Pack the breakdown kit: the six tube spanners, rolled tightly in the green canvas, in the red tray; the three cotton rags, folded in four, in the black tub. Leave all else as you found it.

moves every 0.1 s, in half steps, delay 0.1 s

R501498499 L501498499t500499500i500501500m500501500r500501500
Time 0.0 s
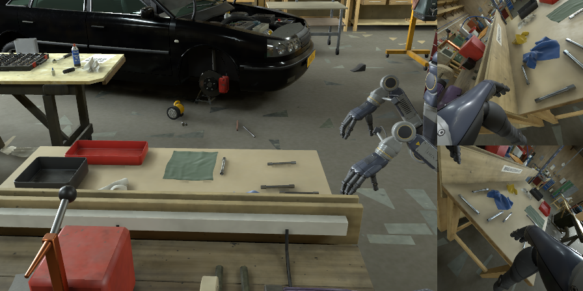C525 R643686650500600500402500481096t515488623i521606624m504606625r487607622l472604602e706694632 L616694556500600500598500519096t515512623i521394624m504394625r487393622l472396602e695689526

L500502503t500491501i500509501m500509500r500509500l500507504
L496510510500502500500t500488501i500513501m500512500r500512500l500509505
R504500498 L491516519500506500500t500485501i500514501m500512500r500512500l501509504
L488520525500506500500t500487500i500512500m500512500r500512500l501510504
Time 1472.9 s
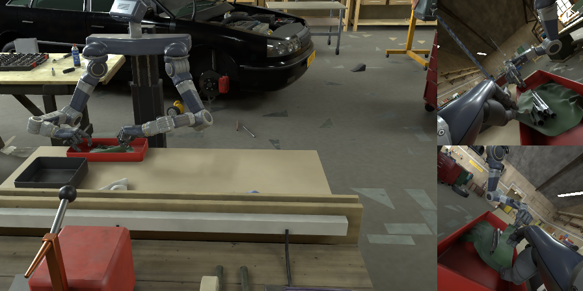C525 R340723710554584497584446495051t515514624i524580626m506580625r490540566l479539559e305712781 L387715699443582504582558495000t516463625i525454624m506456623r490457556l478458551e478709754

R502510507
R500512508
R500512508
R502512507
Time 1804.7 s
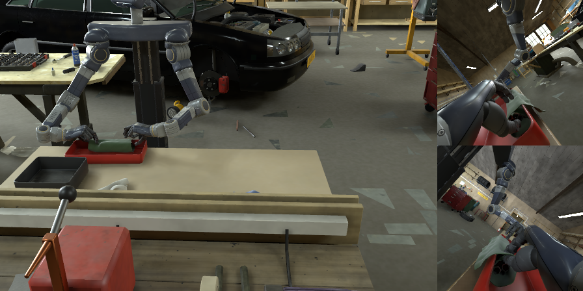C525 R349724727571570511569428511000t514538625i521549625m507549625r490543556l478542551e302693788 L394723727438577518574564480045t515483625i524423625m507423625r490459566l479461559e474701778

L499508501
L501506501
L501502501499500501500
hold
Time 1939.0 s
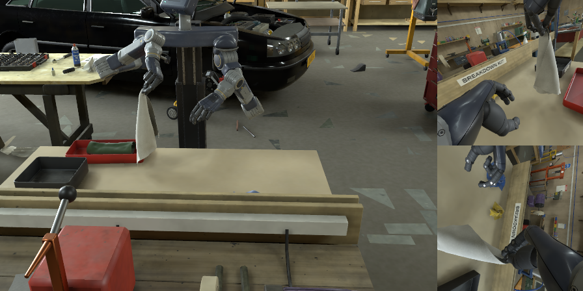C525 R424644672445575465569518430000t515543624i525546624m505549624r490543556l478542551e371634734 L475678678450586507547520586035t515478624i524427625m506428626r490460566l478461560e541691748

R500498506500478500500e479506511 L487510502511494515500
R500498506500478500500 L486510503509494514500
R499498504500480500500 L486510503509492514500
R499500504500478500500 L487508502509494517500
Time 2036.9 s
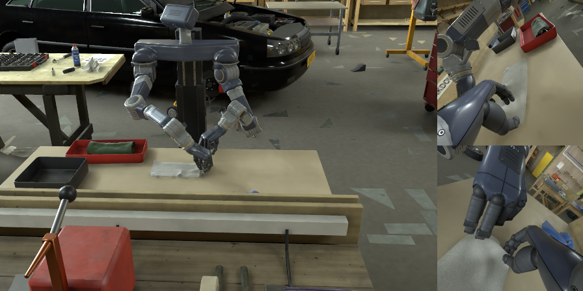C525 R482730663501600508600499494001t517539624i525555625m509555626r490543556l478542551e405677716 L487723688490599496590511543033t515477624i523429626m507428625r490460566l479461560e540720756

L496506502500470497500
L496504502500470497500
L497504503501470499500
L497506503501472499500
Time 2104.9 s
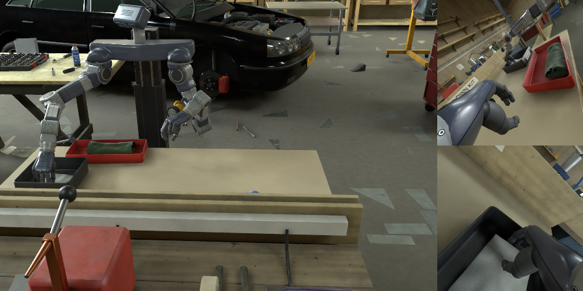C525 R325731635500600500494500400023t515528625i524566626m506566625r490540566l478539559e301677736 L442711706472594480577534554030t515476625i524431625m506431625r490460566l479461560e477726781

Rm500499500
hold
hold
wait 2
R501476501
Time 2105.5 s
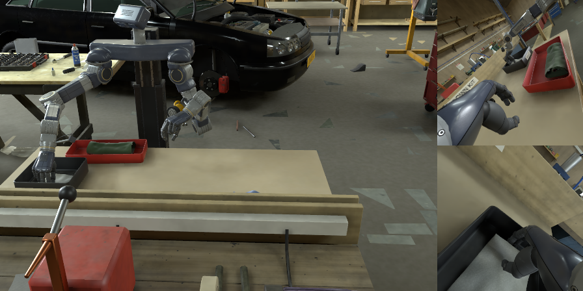C525 R325731636500600500494500400022t515528625i524566626m506565625r490540566l478539559e301677737 L442711706472594480577534554030t515476625i524431625m506431625r490460566l479461560e477726781

R500450500
R500430506
R501420517e480462506
R503420535
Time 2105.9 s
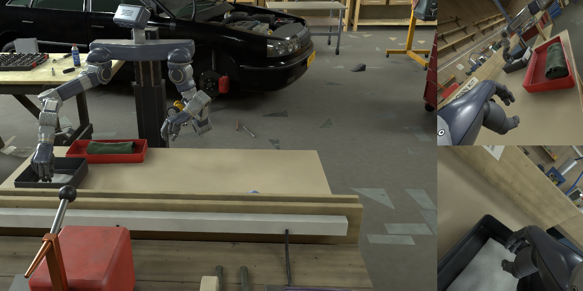C525 R325718637500600500494500400022t515528625i524566626m506565625r490540566l478539559e298671737 L442711706472594481577534554030t515476625i524431625m506431625r490460566l479461560e477726781

R505430554
R505438565500500500500
R506446571
R506450568e467482535
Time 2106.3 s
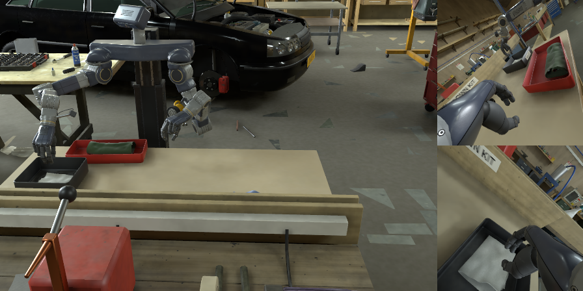C525 R326704650500600499494499400022t515528625i524566626m506565625r490540566l478539559e290667745 L442711706472594480577534554030t515476625i524431625m506431625r490460566l479461560e478726781

R505454559e473476529
R506466546
R504476531500500500500
R502488515
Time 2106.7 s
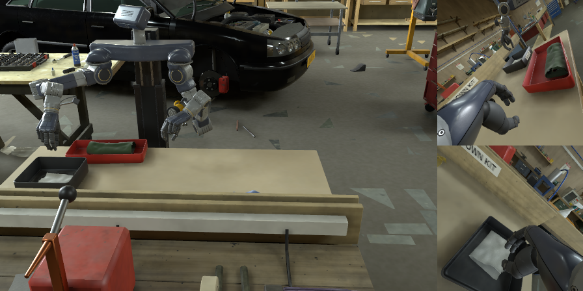C525 R327697660500600499493499400022t515528625i524566626m506565625r490540566l478539559e285663750 L442711706472594481577534554030t515476625i524431625m506431625r490460566l479461560e478727781

R500496506
hold
hold
hold
B500502500
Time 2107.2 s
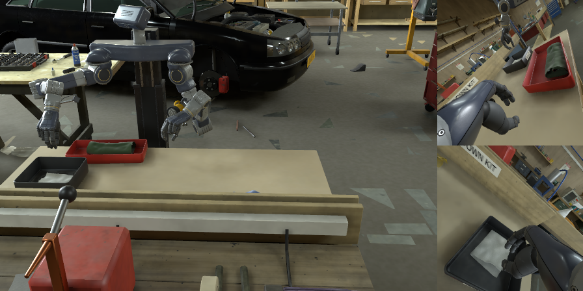C525 R327696660500600499494499400022t515528625i524566626m506565625r490540566l478539559e285663751 L442711706472594480577534554030t515476625i524431625m506431625r490460566l479461560e478727781

B500507500
B500514500
B500522500
B500530500
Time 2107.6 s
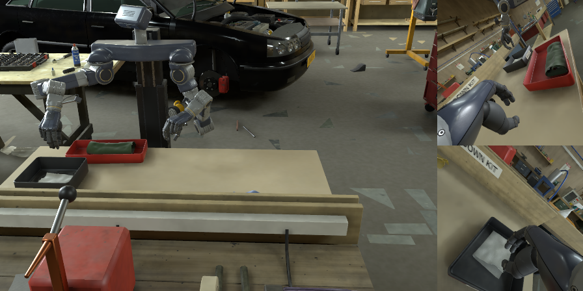C525 R332697660500600499493500400022t515528625i524566626m506565625r490540566l478539559e291663750 L447711706473594480577534554030t515476625i524431625m506431625r490460566l479461560e484727780

B499537500
B499543500
B499548500
B500554500
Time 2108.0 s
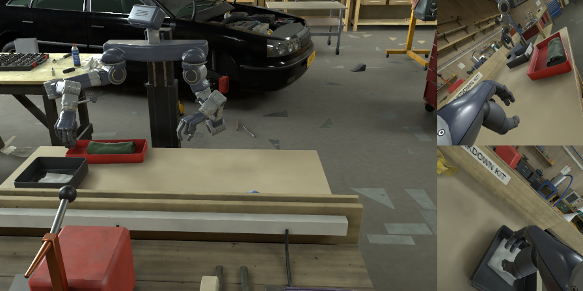C525 R350696659500600499494499400022t515528625i524566626m506565625r490540566l478539559e309663749 L465711705472594480577534554030t515476625i524431625m506431625r490460566l479461560e502727780

B500559500
R504498501 B500563499
B499565499
B499568500
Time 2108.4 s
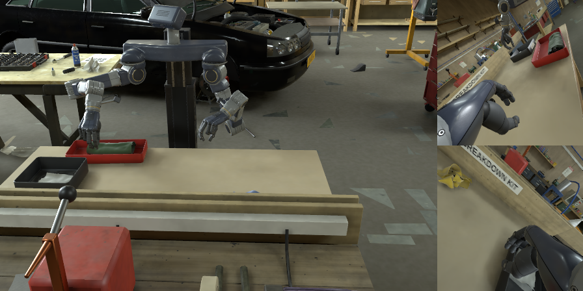C525 R378696658500600500493500400022t515528625i524566626m506565625r490540566l478539559e336663748 L492711703472594481577534554030t515476625i524431625m506431625r490460566l479461560e529727778

B499570500
B499571500
B499571500
B500570500
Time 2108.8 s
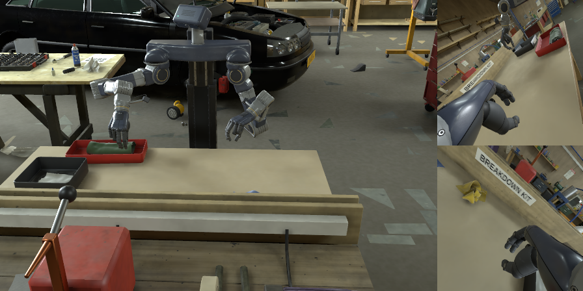C525 R409696656500600499493499400022t515528625i524566626m506565625r490540566l478539559e367663747 L524711702472594481577534554030t515476625i524431625m506431625r490460566l479461560e560727777

B500568500
B499566500
B499563500
B500558500
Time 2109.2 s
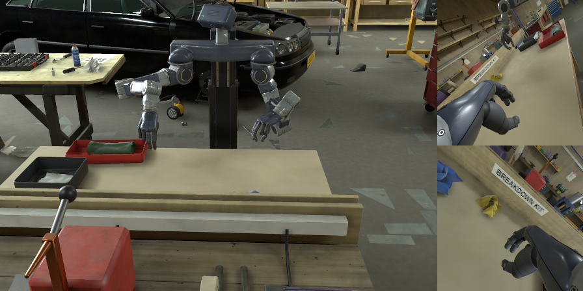C525 R438696655500600500493500400022t515528625i524566626m506565625r490540566l478539559e396663745 L553711700472594481577534554030t515476625i524431625m506431625r490460566l479461560e589727775

B500553500
B499548499
B499543499
B500536500
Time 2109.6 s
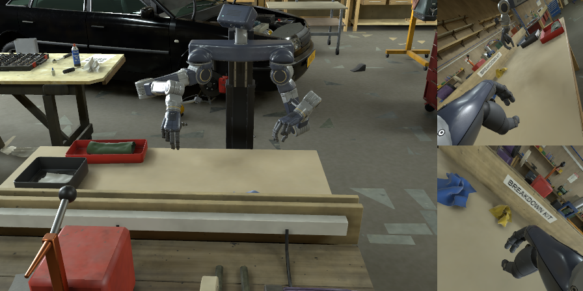C525 R459696654500600500493500400022t515528625i524566626m506565625r490540566l478539559e418663744 L574711699472594481577534553030t515476625i524431625m506431625r490460566l479461560e611727774

B500529500
B500522500
B500515500
B500507500
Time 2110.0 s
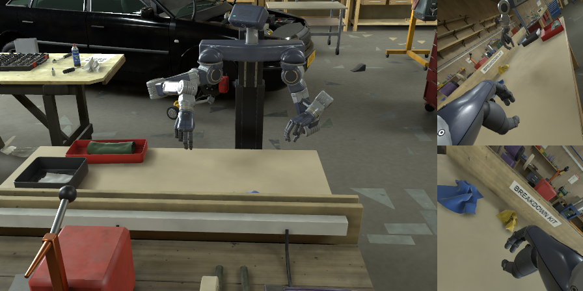C525 R470696653500600500493499400022t515528625i524566626m506565625r490540566l478539559e428663744 L585711699472594481577534553030t515476625i524431625m506431625r490460566l479461560e621727773

hold
hold
R501502501499496499500t500495500i500505500m500506500 L488498483501496499500t500494500i500505500m500505500
R511502500497490500500t500492500i500507500m500508500 L477500463503490497500
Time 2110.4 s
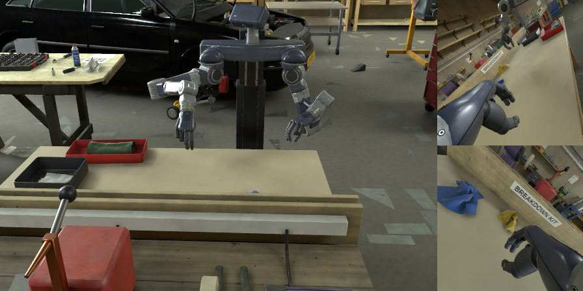C525 R470697653500600499494499400024t515527625i524567626m506566625r490540566l478539559e428664744 L584711697473594481577533554027t515475625i524432625m506432625r490460566l479461560e622726772

R517504499497486500500m500507500 L468500446504484496500t500494500i500505500m500505500
R518506498497484500500 L463500436504482496500t500499500i500501500m500501500
R518506498497482500500 L458498431505482494500t500493498i500504499m500503499r500500499l500500499
R517506499497482500500 L456498430505480494500t500498500i500502500m500503500l501500500
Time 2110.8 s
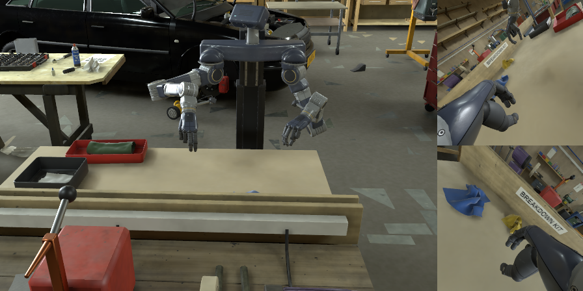C525 R473698652500600497506497400037t515520625i524573626m506573625r490540566l478539559e429666744 L576711684479596482571528565017t515469624i524437625m506436625r490460566l479461559e628722760

R517508499496482499500 L456498430504480496500t500493498i500503499m500503499l500500499
R518508498496482499500 L458498431504480496500t501487496i499507498m500506498r500500497l500500498
R517506499499482499500 L459498429504480496500t500502501i500500501m500500501r500500501l500500501e498462425
R518506498499482499500 L459498429503480494500i500498501r500500501l500500501
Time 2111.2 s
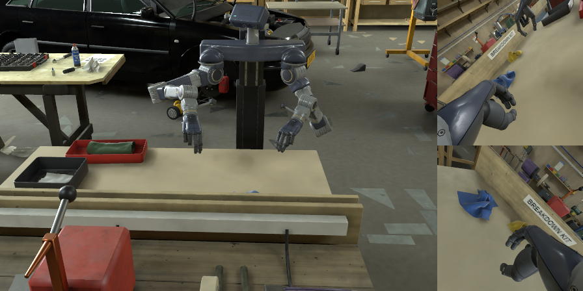C525 R477700652501600495520495402038t515520625i524573626m506573625r490540566l478539559e429669744 L567711668485598484562522576002t516459622i523442624m506441624r490460564l479461558e629714744

R518508498496482499500 L458498431503480494500
R518510498496482499500 L455500431504480496500m500499500
R518512498497480500500e505506494 L455504431504480496500
R521514498499476499500 L455506431506480497500
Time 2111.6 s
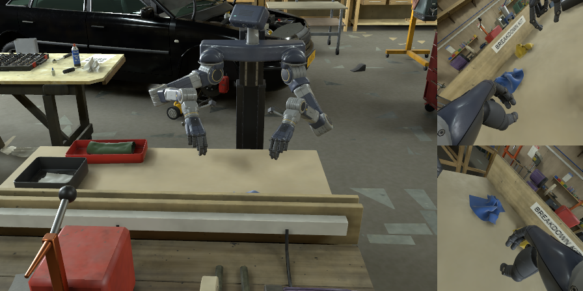C525 R482703650503600493536493407038t515520625i524573626m506573625r490540566l478539559e430671743 L556712650492599486549516586013t515468625i523439625m506439625r490460566l478461559e622706729

R522514496499474499500 L456508432504480498500
R522516496499474499500 L455510434504482498500
R522516496496474499500 L455510434506482497500
R522516496496476499500 L455510434506482497500
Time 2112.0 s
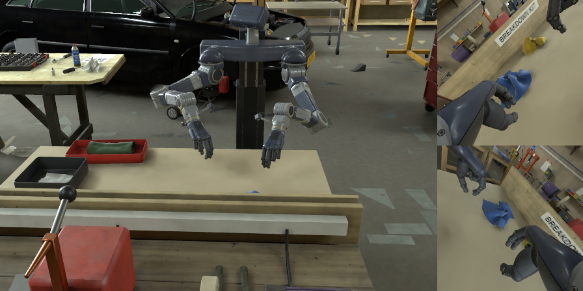C525 R486706649505600492552491415038t515520625i524573626m506573625r490540566l478539559e433675741 L547714637495599490539511591013t515468625i523439625m506439625r490460566l478461559e611697717

R521518495499476499500 L456510438503482497500e440452461
R520516496499478499500 L464510445503484497500
R515510498499484499500 L473508459501488499500
R511506500499490499500 L483504474501492499500
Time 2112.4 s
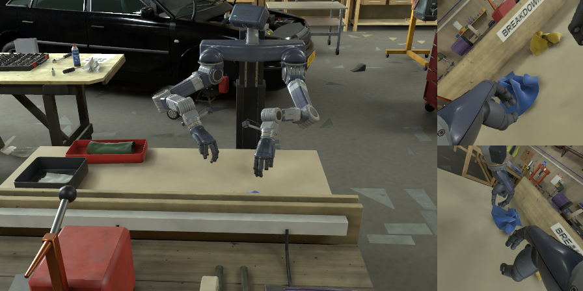C525 R490710648507599492564489424038t515520625i524573626m506573625r490540566l478539559e435678739 L539716625498600493529507595013t515468625i523439625m506439625r490460566l478461559e599688710

R507502501500494500500 L494502489500494500500
hold
hold
hold
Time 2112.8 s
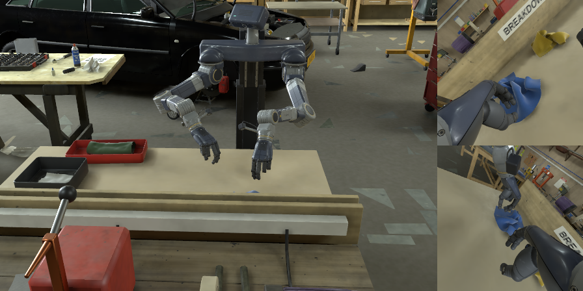C525 R490710648508599492566489426038t515520625i524573626m506573625r490540566l478539559e436678738 L537717624498600493526507596013t515468625i523439625m506439625r490460566l478461559e597686710

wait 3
R503498503 L503498503
L506498503
hold
hold
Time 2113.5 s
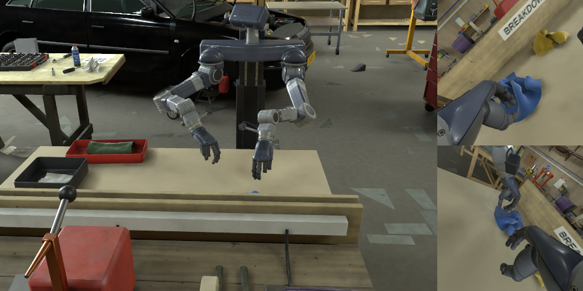C525 R491710648507599492566489426038t515520625i524573626m506573625r490540566l478539559e436678738 L538717623498600493526507596013t515468625i523439625m506439625r490460566l478461559e597687710

hold
L500506500503500500500
L497512497504500498500
L496518496506498500500
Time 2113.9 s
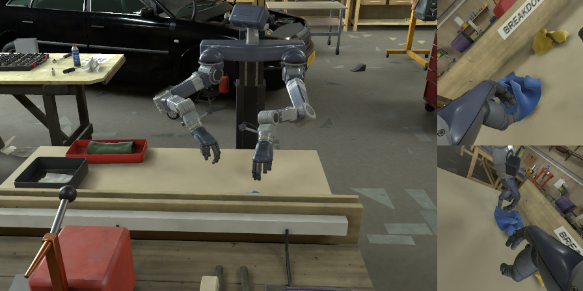C525 R491710648507599492566489426038t515520625i524573626m506573625r490540566l478539559e436678738 L538718623499600495526505596013t515468625i523439625m506439625r490460566l478461559e596686709

L494522495507498498500
L495522493507498498500
L493522493507498498500
L495524493508498500500
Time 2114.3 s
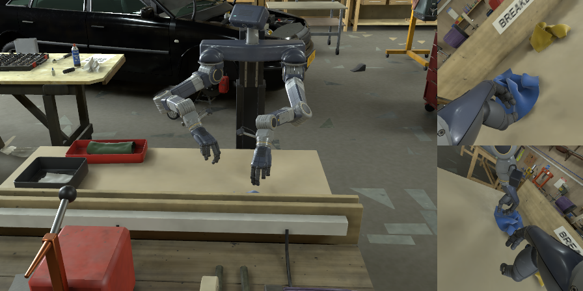C525 R491710648507599492566489426038t515520625i524573626m506573625r490540566l478539559e436678738 L536724621500600501525499597013t515468625i523439625m506439625r490460566l478461559e590683709

L496524496508498500500
L497524497507498498500
L497524497
L499522499
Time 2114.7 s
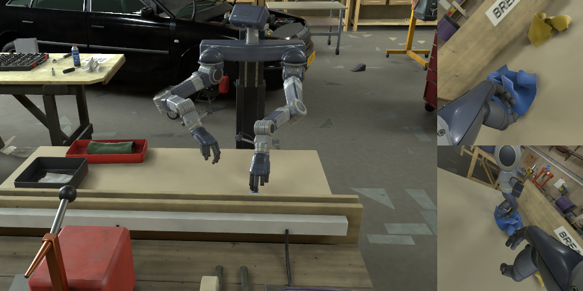C525 R491710648507599492566489426038t515520625i524573626m506573625r490540566l478539559e436678738 L535729620501600506524494597013t515468625i523439625m506439625r490460566l478461559e584680708

L501522501501500499500
L501516501
L501508501
L503506503
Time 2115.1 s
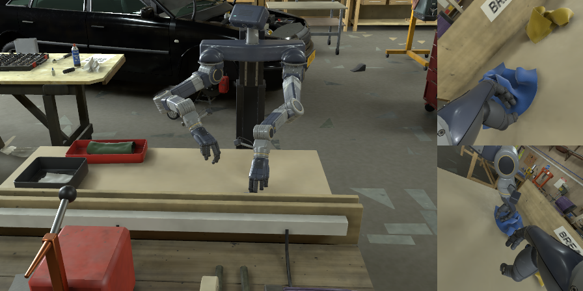C525 R491710648507599492566489426038t515520625i524573626m506573625r490540566l478539559e436678738 L535733619502600507524493597013t515468625i523439625m506439625r490460566l478461559e582680708

hold
hold
Lm500499501
L502498504
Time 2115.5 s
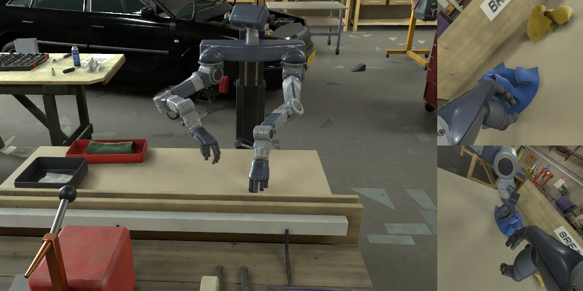C525 R491710648508599492566489426038t515520625i524573626m506573625r490540566l478539559e436678738 L535734619502600507524493597013t515468625i523439625m506439626r490460566l478461559e582680709

hold
L502498504m500499500
L502500504
hold
L503502503
hold
